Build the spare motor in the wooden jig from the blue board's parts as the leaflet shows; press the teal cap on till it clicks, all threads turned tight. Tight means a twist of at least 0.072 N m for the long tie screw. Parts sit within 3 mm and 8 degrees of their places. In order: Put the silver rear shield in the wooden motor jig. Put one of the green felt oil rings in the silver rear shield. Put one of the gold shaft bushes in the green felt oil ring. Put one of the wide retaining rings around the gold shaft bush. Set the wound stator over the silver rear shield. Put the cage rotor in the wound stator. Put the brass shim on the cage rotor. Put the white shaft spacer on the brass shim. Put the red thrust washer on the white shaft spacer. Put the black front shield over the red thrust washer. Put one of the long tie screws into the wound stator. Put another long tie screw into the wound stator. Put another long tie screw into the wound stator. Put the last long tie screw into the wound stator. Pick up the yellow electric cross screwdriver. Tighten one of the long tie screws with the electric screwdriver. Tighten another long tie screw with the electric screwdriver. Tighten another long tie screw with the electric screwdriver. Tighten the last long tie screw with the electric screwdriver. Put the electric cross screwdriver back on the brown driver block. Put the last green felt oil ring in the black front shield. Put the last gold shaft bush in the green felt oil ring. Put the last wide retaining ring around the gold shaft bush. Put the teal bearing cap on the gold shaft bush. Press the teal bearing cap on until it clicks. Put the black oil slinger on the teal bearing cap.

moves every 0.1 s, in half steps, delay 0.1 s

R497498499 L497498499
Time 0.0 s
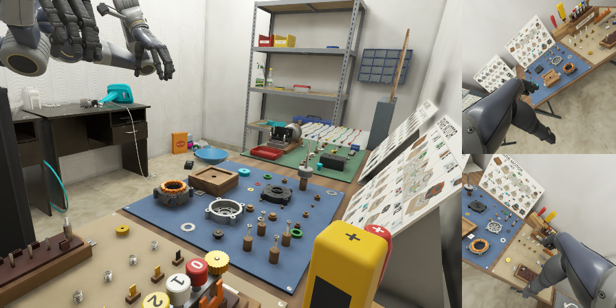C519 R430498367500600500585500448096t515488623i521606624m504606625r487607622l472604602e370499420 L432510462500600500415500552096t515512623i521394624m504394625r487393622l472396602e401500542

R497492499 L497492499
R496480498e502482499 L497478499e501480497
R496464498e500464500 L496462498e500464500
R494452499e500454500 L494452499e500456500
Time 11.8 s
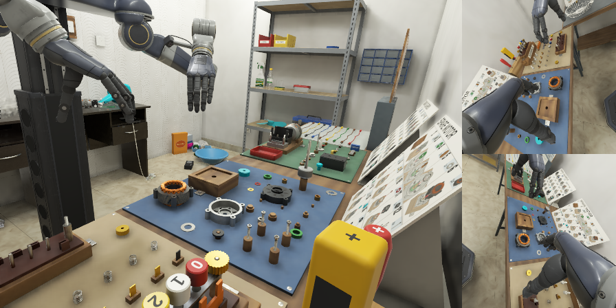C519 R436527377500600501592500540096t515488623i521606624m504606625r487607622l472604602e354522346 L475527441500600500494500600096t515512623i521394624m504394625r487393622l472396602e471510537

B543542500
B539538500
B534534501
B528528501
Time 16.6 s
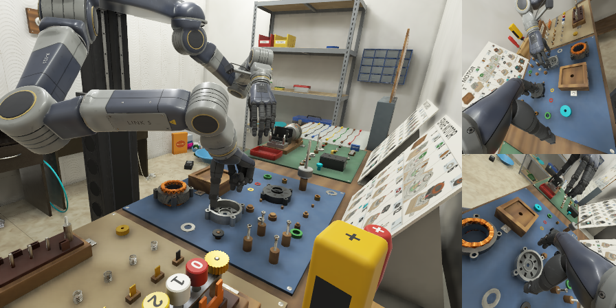C519 R498569384500600500545500589089t515495624i523599625m506600625r490540566l479539560e414528361 L517544450500600500494500600096t515512623i521394624m504394625r487393622l472396602e505519548

R500524500
R497528499
R496524501
R497516499
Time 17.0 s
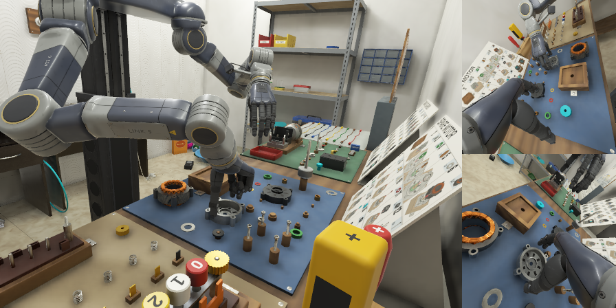C519 R498575384500600500545500589089t515495624i523599625m506600625r490540566l479539560e414529363 L517544450500600500494500600096t515512623i521394624m504394625r487393622l472396602e505519548

hold
R498502501
hold
R498498501
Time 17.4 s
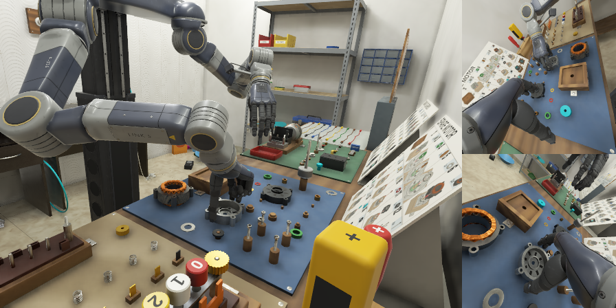C519 R498577384500600500545500589089t515495624i523599625m506600625r490540566l479539560e413530363 L517544450500600500494500600096t515512623i521394624m504394625r487393622l472396602e505519548

hold
R498498501
Rt500506500i500496500m500496500
Rt500507500i500495500m500495500
Rt500506500i500496500m500495500
Rt499507500i500496500m500495500
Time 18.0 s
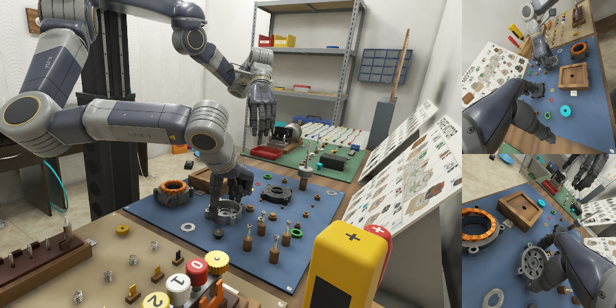C519 R498576384500600500545500589079t516501624i523594626m506595625r490540566l479539560e413530363 L517544450500600500494500600096t515512623i521394624m504394625r488393622l472396602e505519548

Rt499507500i500496500m500495500
Rt500502500i500496500m500495500
Rt500505500i500499500m500498500
Rt500514501i500495501m500495500r500500498l500500498
Rt501523499i500491500m500491499r500500497l501500497
Rt501524498i499489500m500489499r500500497
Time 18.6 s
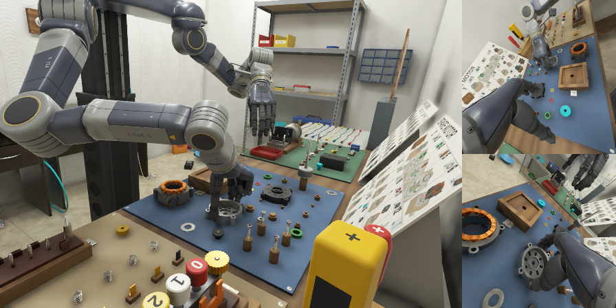C519 R498577384500600500545500589072t515504624i524592626m506592625r490540565l478539559e413530363 L517544450500600500494500600096t515512623i521394624m504394625r487393622l472396602e505519548

R498498501m500488499r500500497l501501497 L498500501
R498492501t501523498r500500497
R498486501r500500497l500500498
R498480501r500500497l500500498
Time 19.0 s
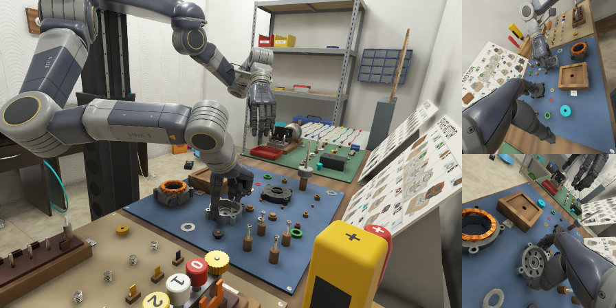C519 R498576384500600500545500589070t515506624i524591625m506592625r490540561l479540555e413530363 L517544450500600500494500600096t515512623i521394624m504394625r487393622l472396602e505519548

R497478502
R495472511500502500500r500501497l500501498
R493464522500504500500e497492492
R486460544500506500500e491498497
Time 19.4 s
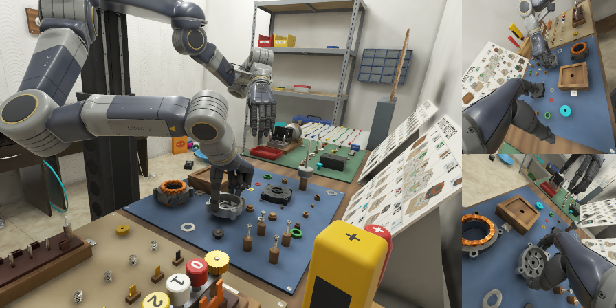C519 R498572385500600500546500589070t515506624i524591625m506592625r490541558l479541553e413529362 L517544450500600500494500600096t515512623i521394624m504394625r488393622l472396602e505519548

R481460567500510500500r499501499l500501498e488508504
R474462586500512500500e488516511
R471468595500512500500e491518516
R474478599503512501500r500502499e495520521
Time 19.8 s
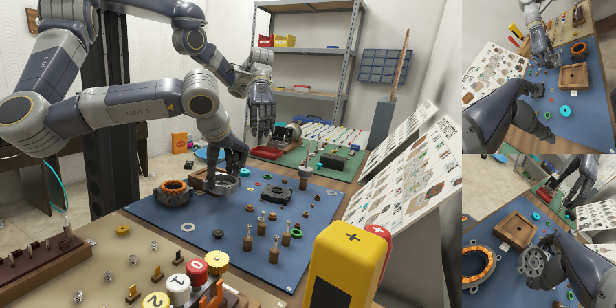C519 R494563398500600499552501586070t515506624i524591625m506592625r490542556l478542551e410531363 L517544450500600500494500600096t515512623i521394624m504394625r488393622l472396602e505519548

R476490595503512501500e499522523
R477506579500510500500
R481518560500508500500
R488522535502506499500
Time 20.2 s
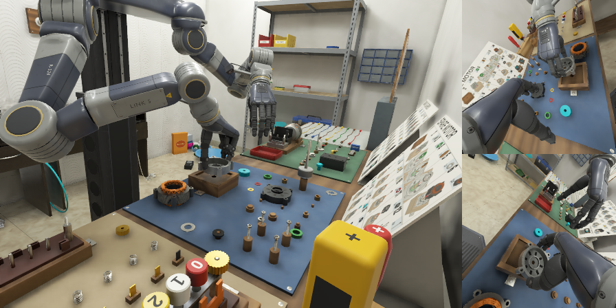C519 R489561418500600500559500581070t515506624i524591625m506592625r490543555l478542550e409535368 L517544450500600500494500600096t515512623i521394624m504394625r487393622l472396602e505519548

R493520515
R498512504
hold
hold
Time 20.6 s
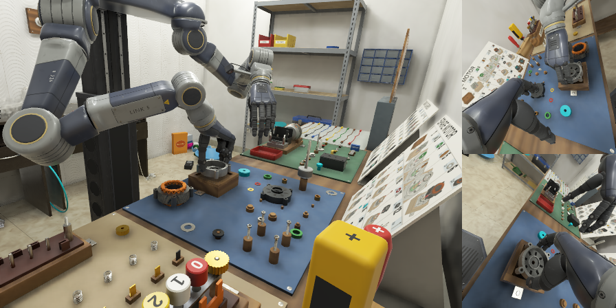C519 R488566423500600500561500579070t515506624i524591625m506592625r490543555l478542550e407539371 L517544450500600500494500600096t515512623i521394624m504394625r487393622l472396602e505519548

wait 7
R497498499
R496498498
hold
hold
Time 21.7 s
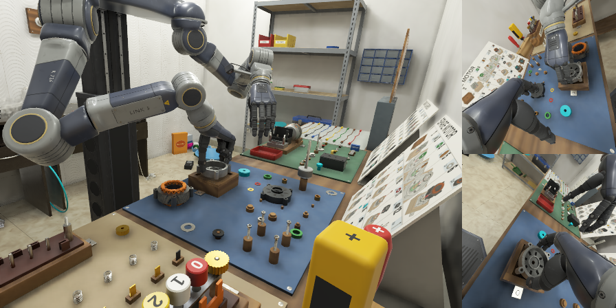C519 R488566422500600500561500579070t515506624i524591625m506592625r490543555l478542550e407539371 L517544450500600500494500600096t515512623i521394624m504394625r488393622l472396602e505519548

hold
R498500501496502505500
R500500500494502509500
R500498500494502509500
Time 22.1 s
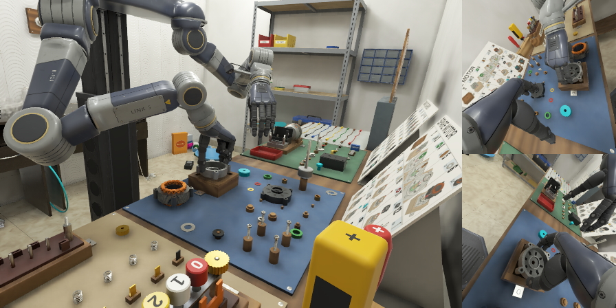C519 R488566422498600499562503579070t515506624i524591625m506592625r490543555l478542550e408538371 L517544450500600500494500600096t515512623i521394624m504394625r487393622l472396602e505519548

R498498501496500508500
R498502501
R498504501
R498504501500500500500
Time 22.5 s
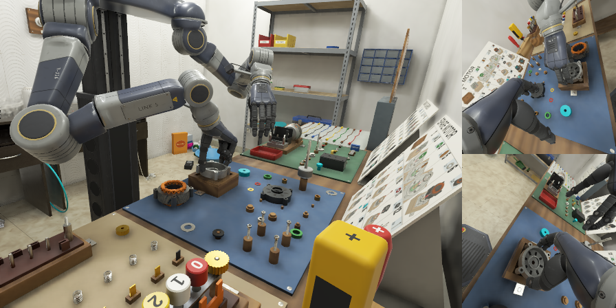C519 R488567422493600496561507579070t515506624i524591625m506592625r490543555l478542550e412536370 L517544450500600500494500600096t515512623i521394624m504394625r487393622l472396602e505519548

R503500501
R504498502
R503498501
R500500500501500494500
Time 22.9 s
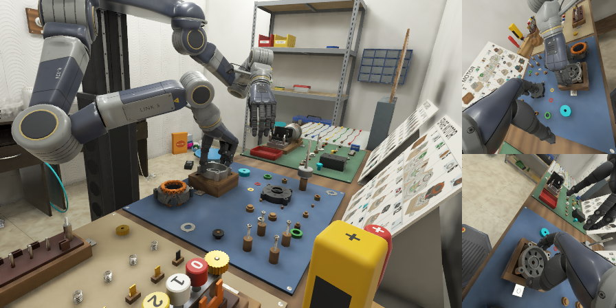C519 R489567423493600496561508579070t515506624i524591625m506592625r490543555l478542550e413536370 L517544450500600500494500600096t515512623i521394624m504394625r487393622l472396602e505519548

R494502499503500491500
R492502498502500489500
R494502499502500489500
R494504499
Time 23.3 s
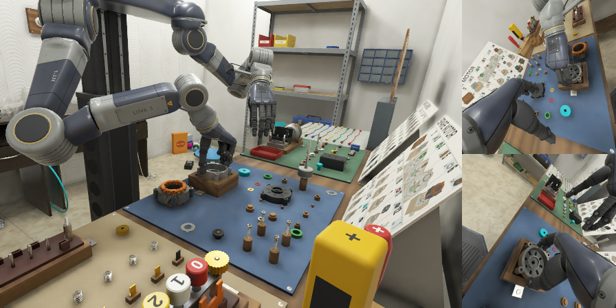C519 R488567422499600497562502579070t516506624i524591625m506591625r490543555l478542550e409538371 L517544450500600500494500600096t515512623i521394624m504394625r487393622l472396602e505519548

R497506499
R497508499
R497508499
hold
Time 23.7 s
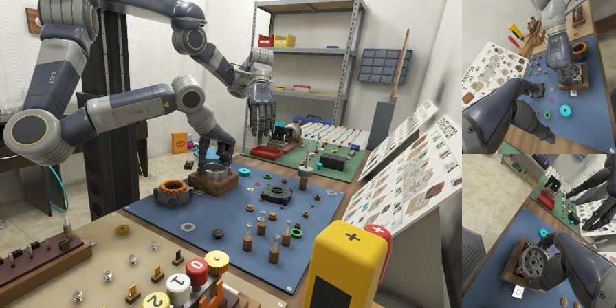C519 R488568423501600498562501579070t516506624i524591625m506592625r490543555l478542550e407539372 L517544450500600500494500600096t515512623i521394624m504394625r488393622l472396602e505519548

R496506498
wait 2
R497504499t499522498i499488501
R499502498
hold
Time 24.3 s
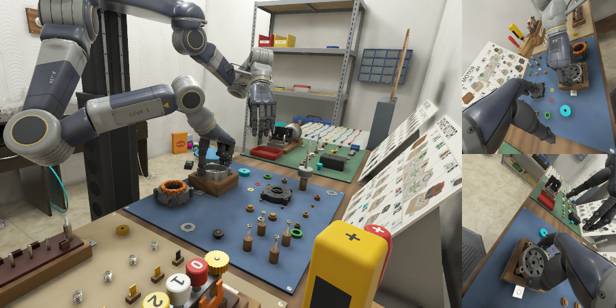C519 R488568423501600498562501579070t515506624i524592625m506592625r490543555l478542550e406539372 L517544450500600500494500600096t515512623i521394624m504394625r487393622l472396602e505519547

R497502499
hold
R497502502
R496502501
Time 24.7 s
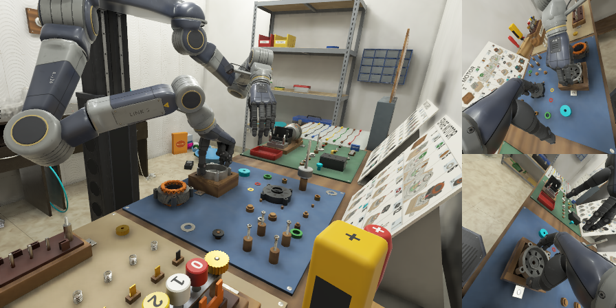C519 R488568423501600498562501579070t515506624i524592626m506592625r490543555l478542550e406539372 L517544450500600500494500600096t515512623i521394624m504394625r488393622l472396602e505519547

hold
R494502499
R495502496
R497502495
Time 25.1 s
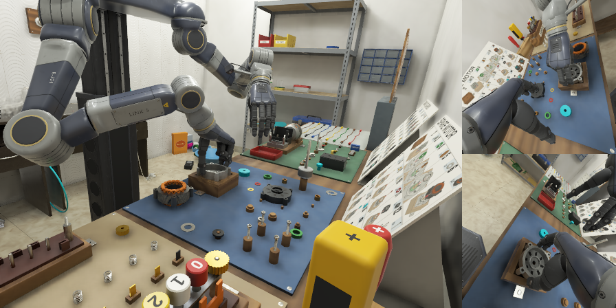C519 R488568423501600498562501579070t514506624i524591626m506592625r490543555l478542550e406540373 L517544450500600500494500600096t515512623i521394624m504394625r487393622l472396602e505519547

R499502496
R501504494t502522498
R502504496
R502502499
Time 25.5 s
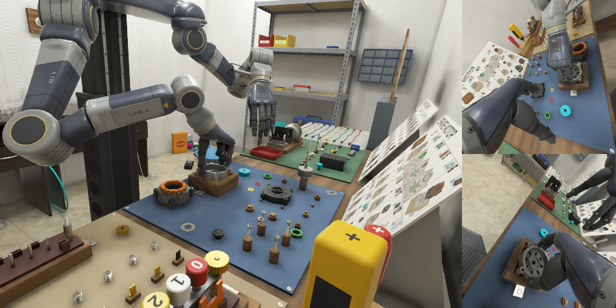C519 R488568422501600498562501579070t515506624i524592626m506592625r490543555l478542550e406540372 L517544450500600500494500600096t515512623i521394624m504394625r488393622l472396602e505519547

R501502502
R501504504
hold
R498502504
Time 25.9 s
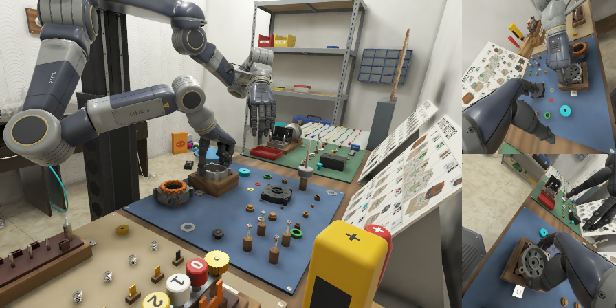C519 R488568422501600498562501579070t515505624i524591626m506591625r490543555l478542550e407539372 L516544450500600500494500600096t515512623i521394624m504394625r487393622l472396602e505519547

R495502503
R494502502
R493502500
R493504497
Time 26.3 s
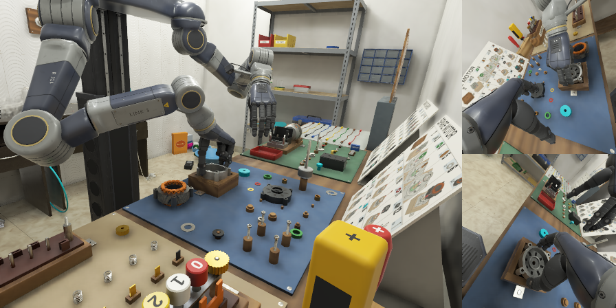C519 R488568423501600498562501579070t514505624i524591626m506591625r490543555l478542550e406540373 L517544450500600500494500600096t515512623i521394624m504394625r487393622l472396602e505519547

R497504495
R498504497
R499504498
R500504500
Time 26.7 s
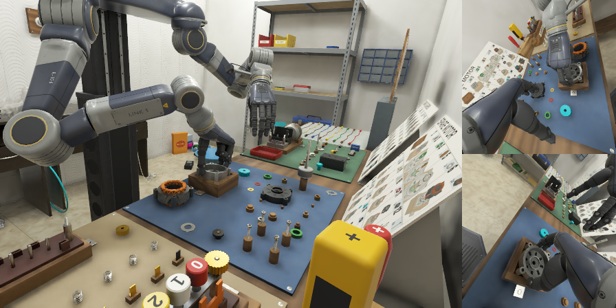C519 R488568422501600498562501579070t514506624i524591626m506592625r490543555l478542550e406540373 L517544450500600500494500600096t515512623i521394624m504394625r487393622l472396602e505519548

Rt503523499
hold
hold
hold
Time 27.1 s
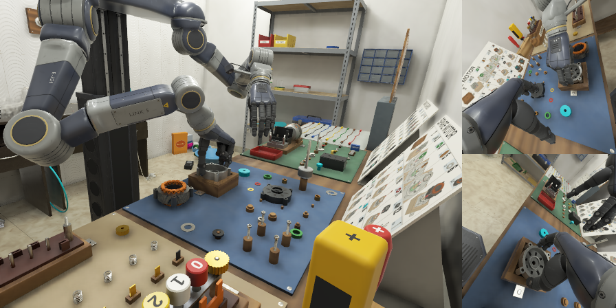C519 R488568422501600498562501579070t515506624i524591626m506592625r490543555l478542550e406540373 L517544450500600500494500600096t515512623i521394624m504394625r487393622l472396602e505519547

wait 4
R497498499
R497490499
R497486499
R498484501
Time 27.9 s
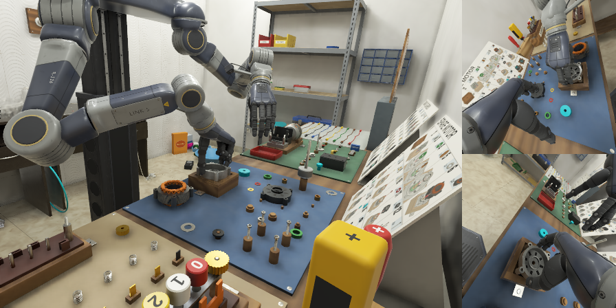C519 R488567422501600498562501579070t516506624i524591626m506591625r490543555l478542550e407539372 L517544450500600500494500600096t515512623i521394624m504394625r487393622l472396602e505519547

hold
hold
hold
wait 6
R497498499502500503500t500523498i498489500m501489499
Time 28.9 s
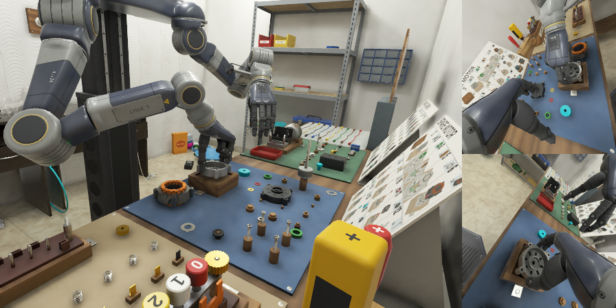C519 R488566422501600498562501579070t516506625i524591626m506591625r490543555l478542550e407539372 L517544450500600500494500600096t515512623i521394624m504394625r487393622l472396602e505519548

R498500501505500507500
R498502501503500508500e513490491
R498502501503500508500
R498502501
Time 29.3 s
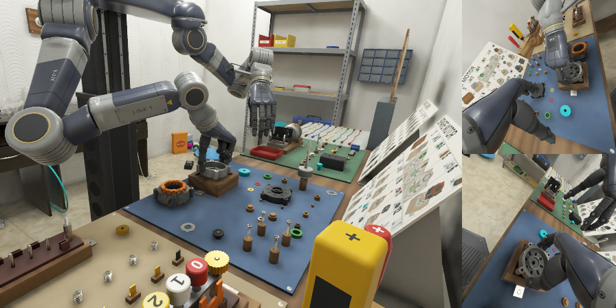C519 R488566422496600500562502579070t515506624i523591626m506592625r490543555l478542550e409538371 L517544450500600500494500600096t515512623i521394624m504394625r487393622l472396602e505519548

R497504499501500502500
R500504500
R503502501
R504498502
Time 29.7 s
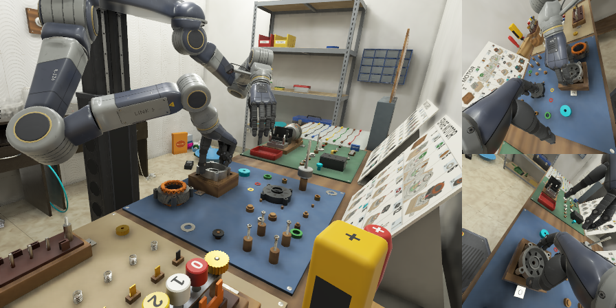C519 R488567423494600501562503579070t515506624i523591626m506592625r490543555l478542550e409538371 L517544450500600500494500600096t515512623i521394624m504394625r487393622l472396602e505519548

R504498502
R500500500501500494500
R494500499503500491500
R494502499504500488500
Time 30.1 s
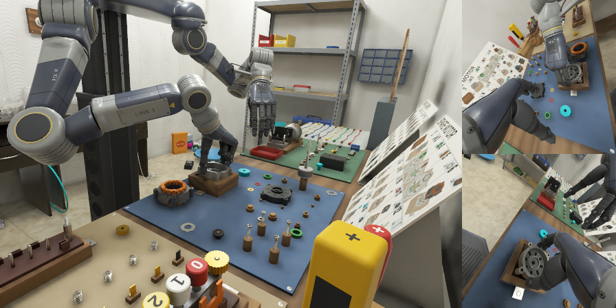C519 R489568423497600502562501579070t515506624i523591626m507591625r490543555l478542550e409538371 L517544450500600500494500600096t515512623i521394624m504394625r487393622l472396602e505519548

R494502499502500489500
R494504499
R496504501501500497500
R496504501
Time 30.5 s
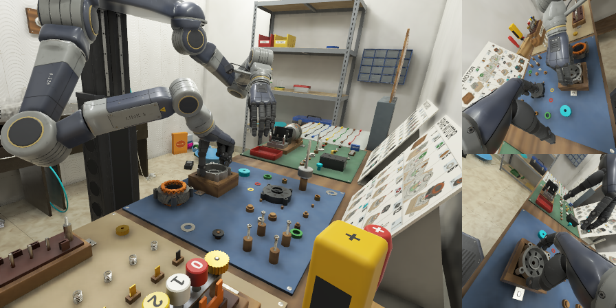C519 R488568423503600503561496579070t515506624i523591626m507591625r490543555l478542550e404540374 L517544450500600500494500600096t515512623i521394624m504394625r487393622l472396602e505519548

R496502501
hold
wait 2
Lm500501500
Li498500500m500515500r500508501l500501501
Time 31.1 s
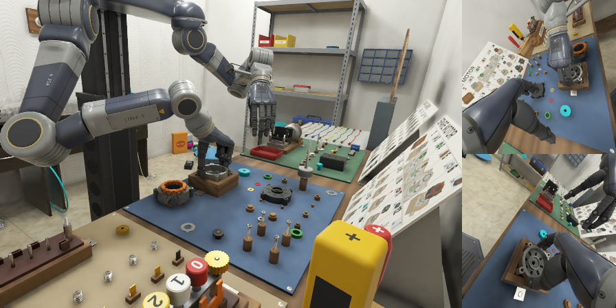C519 R488569423503600503562495579070t515506624i523591626m507591625r490543555l478542550e403541374 L517544450500600500494500600096t515512623i521394624m504394625r487393622l472396602e505519548

Li496500500m500547485r500538496l502520507
Li495500500m501554465r502562471l505552498
Lm502539454r502551450l507561471
Li498500500m502516466r503523453l505538452
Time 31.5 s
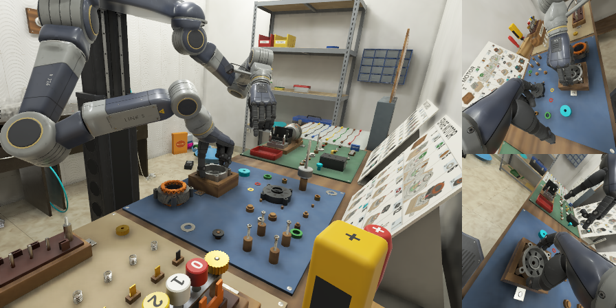C519 R488569423503600503562495579070t515506624i523591626m507591625r490543555l478542550e403541374 L517544450500600500494500600076t515512623i517395624m505448599r488449604l475437606e505519548

Ll502511465
Ll500499484
Lr500500498
R498500501t500512500i500494501m500494500 L502500499500498500500t500492501i500508501r500500499l500500497
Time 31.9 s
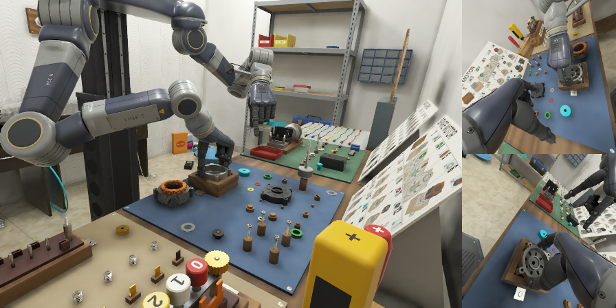C519 R488569423503600503562495579070t515506624i523591626m507591625r490543555l478542550e403541374 L517544450500600500494500600072t515512623i515394624m506457575r490460567l479461561e505519548

Rt499500500i500499500m500499500 L508502497500496500500t500488502i500511502
Rt500498500i500501500m500501500 L514510493500492500500t500487501i500513501
Rt500498500i500503500m500503500 L520524491500488500500t500488500i500513500
Rt500497500i500504500m500504500 L524536488500486500500t500490500i500511500
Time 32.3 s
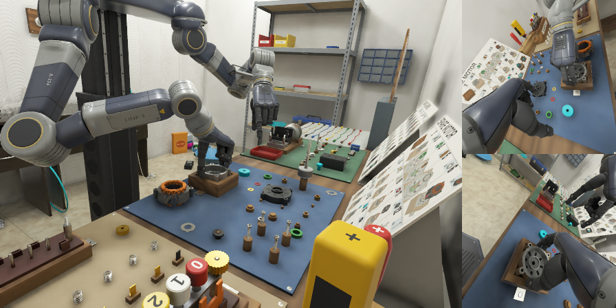C519 R488569423503600503562496579074t515503624i524592626m506593626r490543555l478542550e403541374 L519546449499600500490500599051t515499625i515408626m506457575r490460566l478461560e505520547

Rt500492500i500506500m500506500r500499502l500499501 L526546489500484500500t500489500i500511500
Rt500494500i500502500m500503500r500496504l501498505 L528554488499480498500t500489500i500512500
Rr500499505l500499504 L528562488499478498500t500491500i500505500
R497492499i500499500r500499503l501498504 L525562490500480500500t500493500i500505500
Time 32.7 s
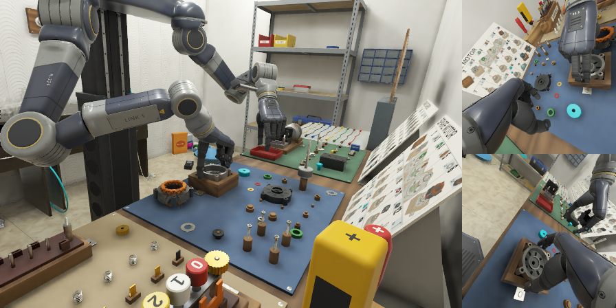C519 R488569423503600503562495579086t515496624i524597626m506598626r490541559l478540554e403541374 L526557446499600500477500597030t515485625i515424626m506457575r490460566l478461560e502525545

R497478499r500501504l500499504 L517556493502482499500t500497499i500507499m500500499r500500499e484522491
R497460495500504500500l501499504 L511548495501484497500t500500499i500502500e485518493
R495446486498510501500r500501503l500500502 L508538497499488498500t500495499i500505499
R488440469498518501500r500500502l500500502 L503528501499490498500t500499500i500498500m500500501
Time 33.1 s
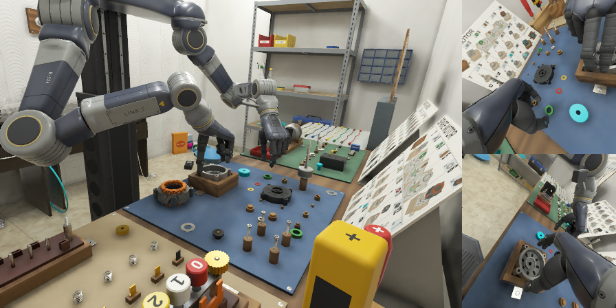C519 R488563422503600503563496577086t515496624i524597626m506598626r490542563l479539558e404540373 L530569444500600500464500593023t515481624i515428625m506457574r490460566l478461559e499530542

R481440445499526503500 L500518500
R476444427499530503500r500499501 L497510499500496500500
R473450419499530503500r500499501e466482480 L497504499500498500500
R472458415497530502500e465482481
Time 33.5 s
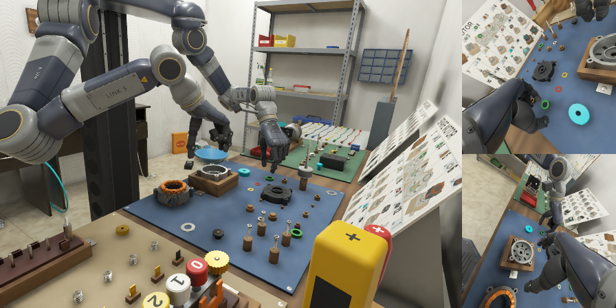C519 R484551409502600502577497564086t515496624i524597626m506598626r490541565l478539560e401537369 L530573444500600500460500592022t515479624i515427625m506457575r490460566l478461559e496533542

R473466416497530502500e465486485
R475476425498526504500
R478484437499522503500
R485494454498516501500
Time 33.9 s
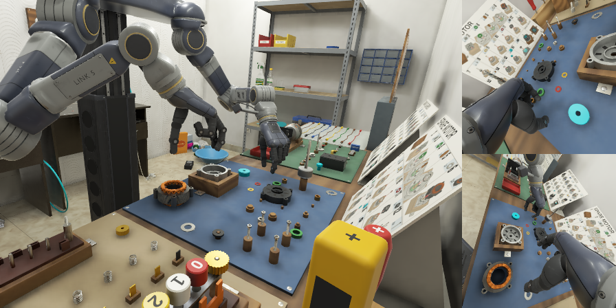C519 R479544391500600500589499546086t515496624i524597626m506598626r490540566l478539560e393534366 L530573444500600500460500592023t515479624i515427625m506457575r490460566l478461559e496533542

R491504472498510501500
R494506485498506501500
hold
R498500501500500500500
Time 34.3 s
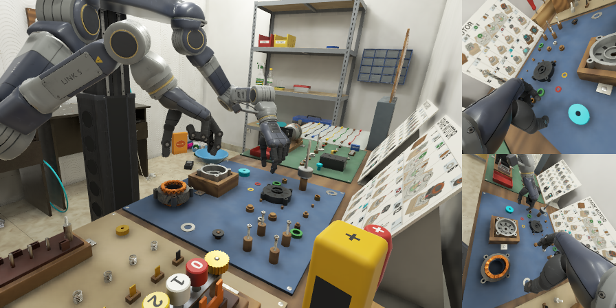C519 R477544385500600500592500539086t515496624i524597626m506598626r490540566l478539560e390535367 L530573444500600500460500592023t515479624i515427625m506457575r490460566l478461559e496533542

hold
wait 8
L500494500500496500500
L502490496500490500500
L504488488500484500500
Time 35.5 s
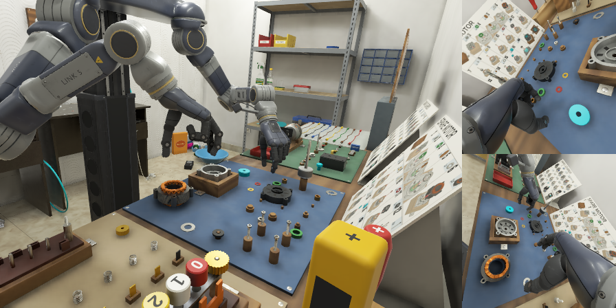C519 R477545386500600500592500540086t515496624i524597626m506598626r490540566l478539560e390535367 L530572444500600500458500591023t515480624i515427625m506457575r490460566l478461559e496533542

L507488478500480500500
L509492472500476500500
L512496468500472500500
L512500465499470498500
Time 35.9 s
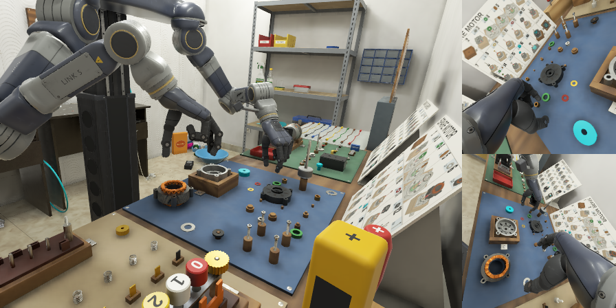C519 R477545386500600500592500540086t515496624i524597626m506598626r490540566l478539560e390535367 L532571439499600500444500583023t515480624i515427625m506457575r490460566l478461559e497535536

L512504468499472498500
L509506474500476500500
L506508481502482499500
L503508491501488497500
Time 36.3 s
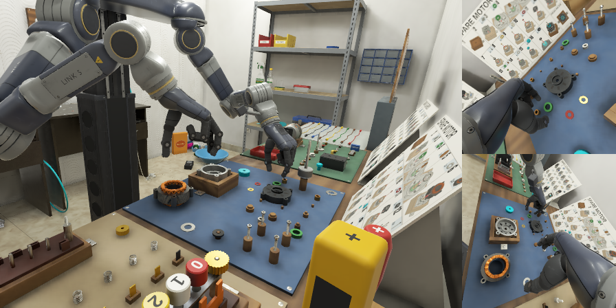C519 R477545386500600500592500540086t515496624i524597626m506598626r490540566l478539560e390535367 L535572432499600500429500570023t515480624i515427625m506457575r490460566l478461559e499538527

L501508497499492498500
hold
L498500501500498500500
hold
